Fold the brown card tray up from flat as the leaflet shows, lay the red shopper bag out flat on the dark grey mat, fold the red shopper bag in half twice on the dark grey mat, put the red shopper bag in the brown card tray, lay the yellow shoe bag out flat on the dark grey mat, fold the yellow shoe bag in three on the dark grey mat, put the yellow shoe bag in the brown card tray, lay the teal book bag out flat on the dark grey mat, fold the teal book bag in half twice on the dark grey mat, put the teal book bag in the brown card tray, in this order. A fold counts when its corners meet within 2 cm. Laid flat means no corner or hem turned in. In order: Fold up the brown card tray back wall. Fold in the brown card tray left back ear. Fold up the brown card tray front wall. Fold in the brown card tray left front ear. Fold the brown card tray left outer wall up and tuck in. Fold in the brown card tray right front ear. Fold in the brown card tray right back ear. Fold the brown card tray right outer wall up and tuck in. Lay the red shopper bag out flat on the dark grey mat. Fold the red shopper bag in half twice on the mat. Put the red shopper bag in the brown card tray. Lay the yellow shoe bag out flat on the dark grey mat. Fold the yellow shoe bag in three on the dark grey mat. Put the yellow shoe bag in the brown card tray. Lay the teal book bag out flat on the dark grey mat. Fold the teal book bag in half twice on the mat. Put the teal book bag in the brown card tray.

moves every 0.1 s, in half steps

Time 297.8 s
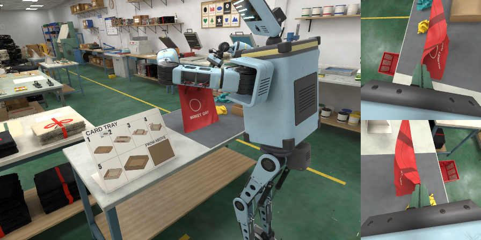C524 R543585645443581489439467572002e649558642 L495584605521581554560533427002e483551499

R444468573502498512500 L435470569513502501500e516502558
R442464573503498514500 L434466567512502500500e524500565
R445470571502498512500 L440470564512502500500e528500568
R450470565502498512500 L443472561513500501500e535494570
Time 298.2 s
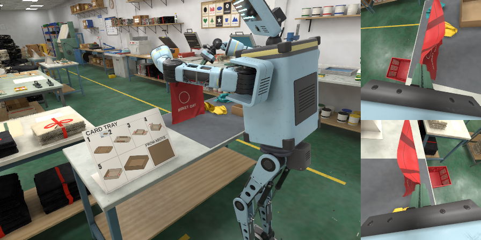C524 R529577663435575488440460570002e635555639 L479576621523575562559540430002e488551513

R461480549502498510500 L457480548508500500500e533494561
R481488524 L478490523504500501500e517496533
L495498505
hold
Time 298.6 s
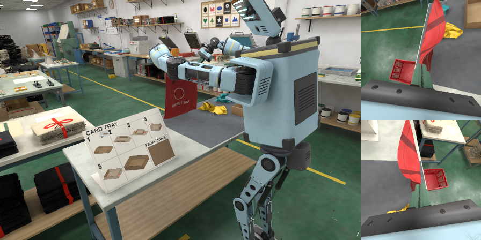C524 R525575668433573488441457569002e627554636 L475574626523573564558542431002e492550521

hold
hold
hold
R498502500 L498502500
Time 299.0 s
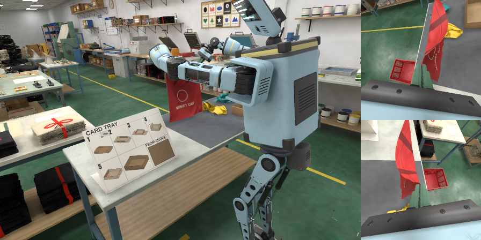C524 R525575668433573488441457569002e627554636 L475574626523573564558542431002e492550521

hold
hold
hold
hold
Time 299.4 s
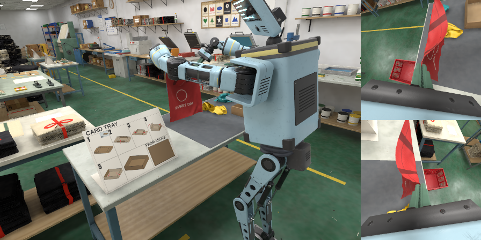C524 R525575668433573488441457569002e627554636 L475574626523573564558542431002e492550521

R503500504 L498500498
R507500505 L495500495
R508500507 L492500493
R508500509 L492500493
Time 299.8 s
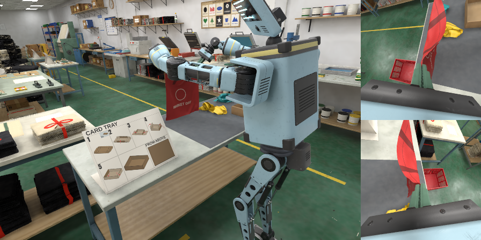C524 R527575669433573488441457569002e627554636 L474574625523573564558542431002e492550521

R508500509 L491500494
R510500508 L491500494
R509500506 L492500493
R508500507 L492500491
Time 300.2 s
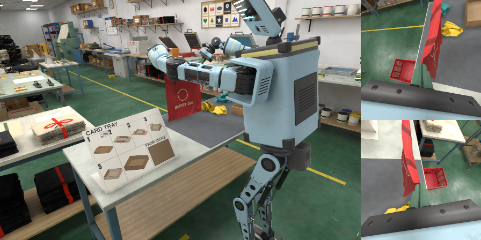C524 R529575671433573488441457569002e629554637 L472574623523573564558542431002e491551520

R508500507 L490500492
R508500509 L490500492
R510500508 L491500494
R500500500 L500500500
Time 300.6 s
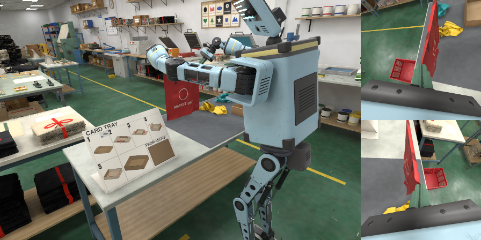C524 R530575672433573488441457569002e629554637 L471574622524573564558542431002e491551519

hold
hold
hold
hold
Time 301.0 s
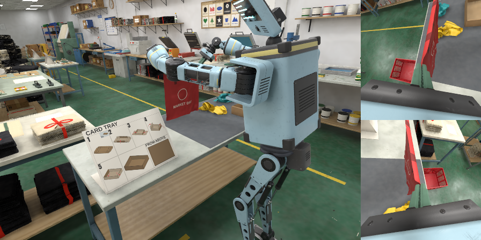C524 R529575671433573488441457569002e629554637 L471574622523573564558542431002e491551519

hold
hold
hold
hold
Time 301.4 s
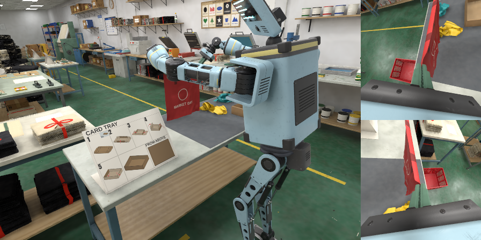C524 R529575671433573488441457569002e629554637 L471574622523573564558542431002e491551519

hold
hold
hold
hold
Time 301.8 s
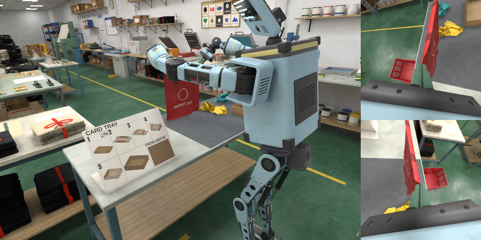C524 R529575671433573488441457569002e629554637 L471574622523573564558542431002e491551519

hold
hold
hold
hold
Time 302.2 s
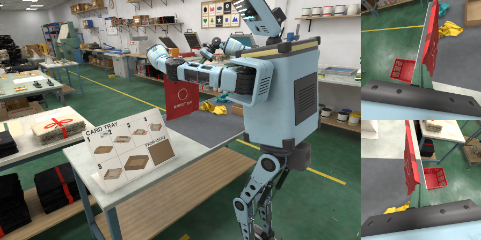C524 R529575671433573488441457569002e629554637 L471574622523573564558542431002e491551519

hold
hold
hold
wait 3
R519532476495500497500 L520532477497502496500
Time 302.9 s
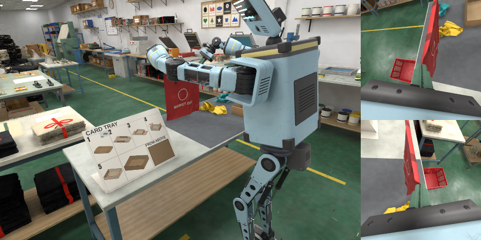C524 R529575671433573488441457569002e629554637 L471574622523573564558542431002e491551519

R539564451493498495500 L542564455494502493500
R547580441491496494500 L552580444494504491500
R547574441491496494500 L554572446494504493500
R547576439491496494500 L552576446492504493500e481530439
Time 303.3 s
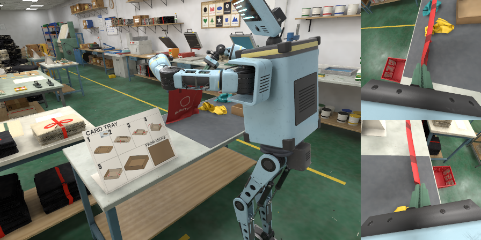C524 R538590660436575483439464570002e644564641 L481589612528575560559536428002e484560504

R547578439491494496500 L552578444492506493500e484526444
R547576441495494495500 L552574444495506495500
R549576441499494494500 L554576444494506499500
R547570441505494495500 L552570444495506505500
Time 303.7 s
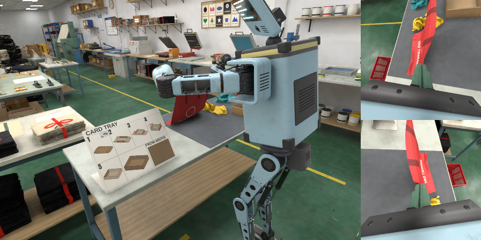C524 R549607647440577478435469569002e657572642 L492606600532577556557531424002e481566492

R549572443509494494500 L549570443496506509500
R549574443509496496500 L549574441498506511500e496514452
R549572443509496496500 L549572443498506511500e499510457
R547570443511494494500 L549570443496506511500
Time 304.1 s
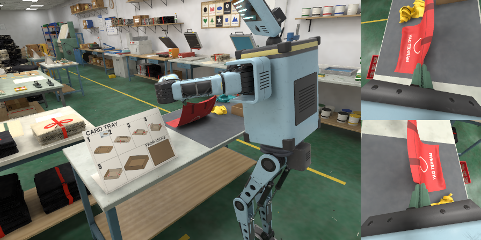C524 R559623634443580482431466564002e668576640 L503622587528580553551534421002e480569482

R549570441512492491500 L551570442493506514500
R551574440512492487500 L553572440489506515500
R549568441513492485500e512512498 L551568440487508515500
R551568440515492483500e502512498 L553568440485510517500
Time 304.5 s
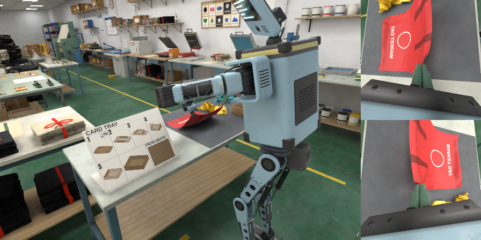C524 R570639621451586487425467557002e673580639 L514638574521586546543534417002e481573477

R553568440516492480500 L554570438483510518500
R552566438516490478500 L554566438481510518500
R551566438516490476500 L552566438479510519500e505522525
R546558446511490475500 L546558446477510515500
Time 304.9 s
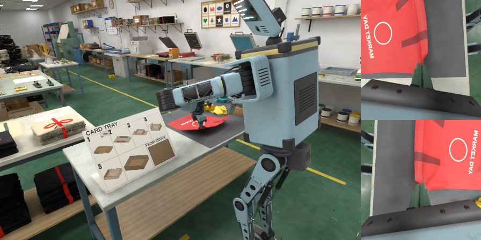C524 R582653608466594495416473548002e671585638 L525653561511594532533527410002e481578480

R540550455509490474500 L539550453476510511500
R536546458506488472500 L538544457474512512500
R536542458506488470500 L536542458471512510500
R536540458506488470500 L536542458471512510500
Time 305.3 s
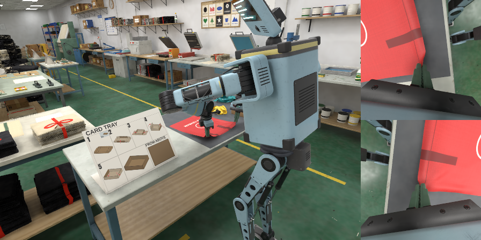C524 R589663599484599498409486540002e663591636 L533662552505599516524514404002e484583489

R533538461504490473510 L533538461473512510510
R520522477503494483507 L520522477483506506507
R507506492501498494500 L507506492494502501500
hold
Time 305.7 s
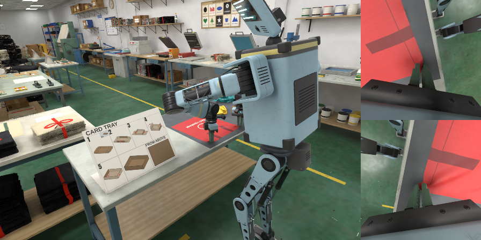C524 R595669593500600500406500534007e657594635 L538668545500600500518500402007e486586496

R500500500500500500506 L500500500500500500506
R500500500
hold
hold
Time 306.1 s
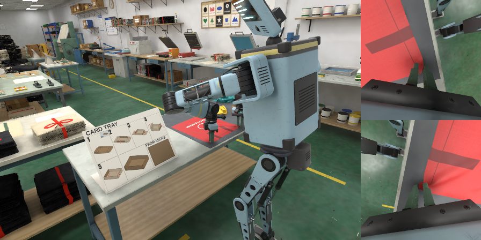C524 R595669592500600500406500534013e656594635 L538668545500600500518500402013e486586496

R502500500500500500503 L500500498
R516500497 L501500484
R529502494 L502500471
R533504493e523494501 L503504467500500500503
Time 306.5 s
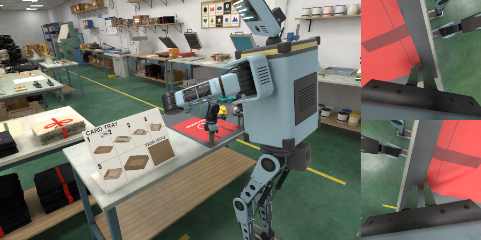C524 R598669592500600500406500534016e659594635 L538668542500600500518500402013e485586493

R527502494500500500514 L502504471500500500517
R514478497 L501478484
R506450499498500498514 L499448494500500500514
R500432502 L498432500
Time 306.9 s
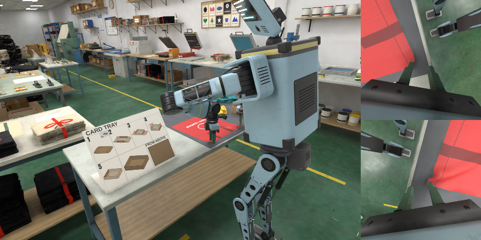C524 R602664591500600500406500534044e662591636 L538663538500600501518501402044e484584489

R500436500500500500500 L500438500e490462500
R500462500 L500462500
L500488500
R500500500
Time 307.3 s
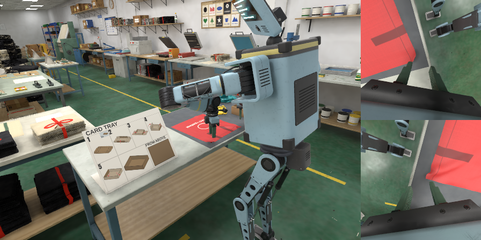C524 R602655591500600500406500534044e662587638 L538654538500600500518500402044e483579489

hold
hold
hold
R500500498
R500498498 L500498500
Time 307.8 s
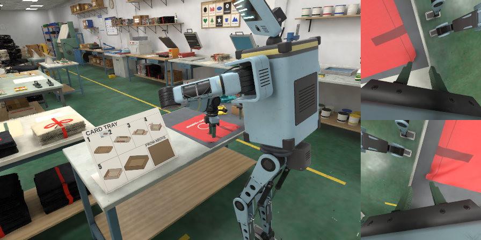C524 R602655591500600500406500534044e662587638 L538654538500600500518500402044e483578489

hold
hold
hold
R482510500500500500486 L501510504500500500486
R462520502500500500473 L500518508500500500472
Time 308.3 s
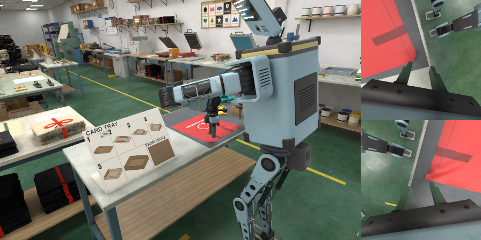C524 R601655591500600500406500534044e661588638 L538654538500600500518500402044e483579490

R453524502 L498520509
R453524502500500500480 L496520509500500500484
R455524501 L497520507
R460524502500500500495 L499522506500500500495
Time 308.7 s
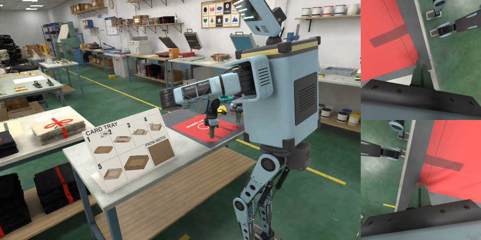C524 R590661591501600500406501534004e652591636 L538659540500600500518500402004e484581491

R478528503 L500524508
R498532502 L500526508
R513530503 L501526506
R519526504 L501522506
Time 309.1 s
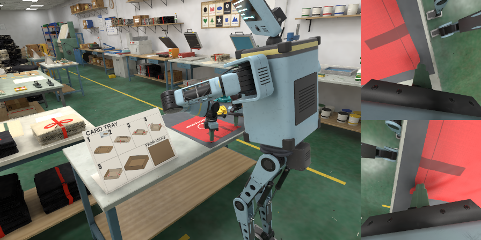C524 R588667592501600500406501534000e650594634 L538664542500600500518500402000e485584492

R521520504 L500514508
R521514504 L500510508
R519506504 L500506508
R517504505 L502506508
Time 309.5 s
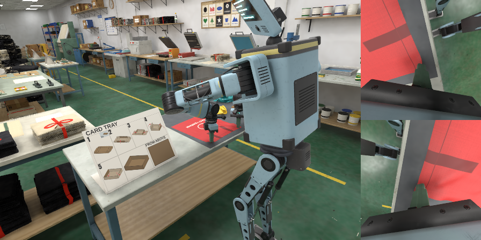C524 R593671593500600500406500534000e655595634 L538667544500600500518500402000e486586494

R517504503 L502506508
R519500502 L500506508
R515480501 L500504508
R504454501e500474512 L501506506
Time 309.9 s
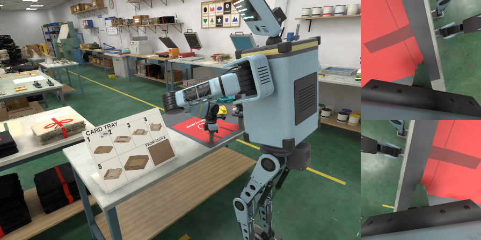C524 R596669593500600500406500534000e658594635 L538669545500600500518500402000e486586495

R498442502 L501506504
R500446500 L501508504
R500468500 L498504502
R500490500 L500502498
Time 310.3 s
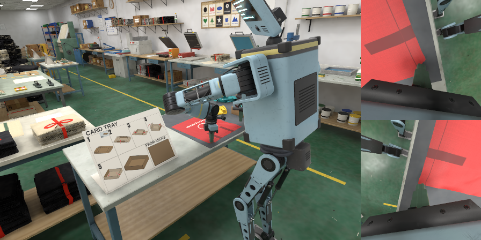C524 R596658593500600500406500534000e658588637 L538670546500600500518500402000e486587496

R500500500 L498502492
L499502486
L498502482
L498496480
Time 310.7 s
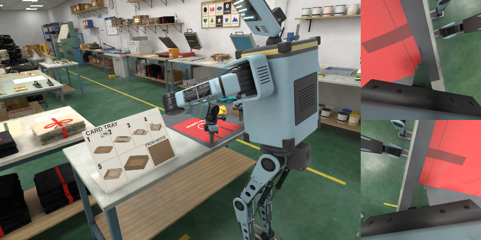C524 R596658593500600500406501534000e658588637 L538670544500600500518500402000e486587494

L499476486
L499454496
L500444502
R500500500 L500446502e490466502
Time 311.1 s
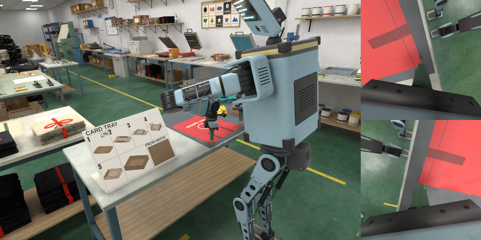C524 R596658593500600500406500534000e658588637 L538661542500600500518501402000e484583492

L500468500
hold
hold
L500500500
R495498505500502502500 L497496507500496500500
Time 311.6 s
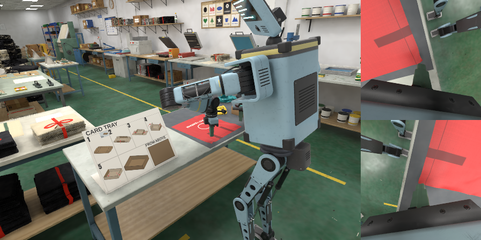C524 R596658593500600500406501534000e658588637 L538657542500600500518500402000e483580492

R471484528503516504500 L487484544502480502500
R444470553503530505500 L476472583507460503500
R432464565504536507500 L471468598509452502500
R432464565504538507500 L471468598506452501500
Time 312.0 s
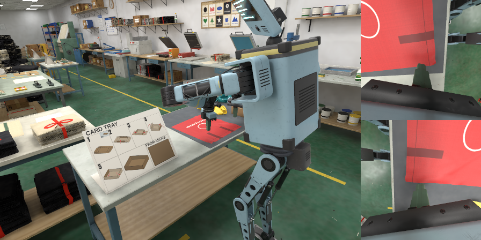C524 R586653603497600502414496551000e655586638 L534652557498600504542505409000e485579499

R434464565506538507500 L471466598507450503500
R432462565506538507510 L469464598509450502510e515486554
R434468565504538507506 L462470592509452502506e514486546
R434472567502538508505 L455474587508452500500e514492540
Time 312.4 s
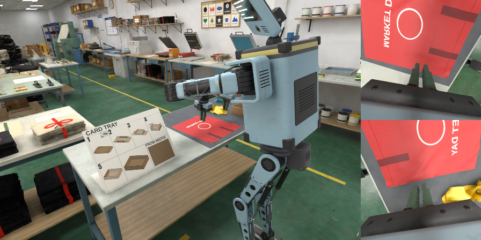C524 R571645617493600507433490574009e648583638 L527645578494599508572510432003e488577510

R437480568500536508500 L446480576508450498506e513496532
R437486570498536511509 L437486570508450498514e512496526
R439494570494536511500 L427494560505450497500
R441500569492536512510 L417498552505450495510
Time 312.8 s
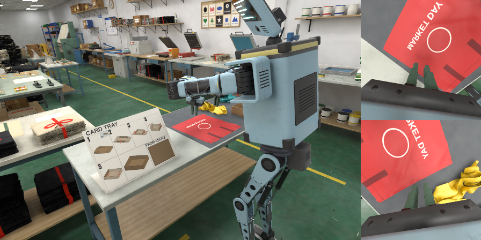C524 R557642633489599507457489590016e641582637 L513641594493599510593511464016e491576516

R443506571492536512500 L409506543505450495500
R444510573490534512510 L402510539505450495510
R444510573490534512500 L402510539507452492500
R446510573490534512510 L401508537507452492510
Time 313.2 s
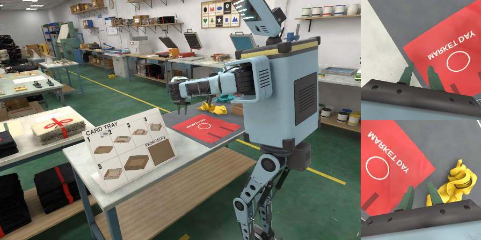C524 R545644649482598503484494599036e631583634 L492643603494599512600505502036e494578520

R450510565492530512500 L411508533505456495500
R455510558492526510500 L421508531505460495500
R463508547493522508500 L438506525504468497500
R481504524 L468504511502484500500
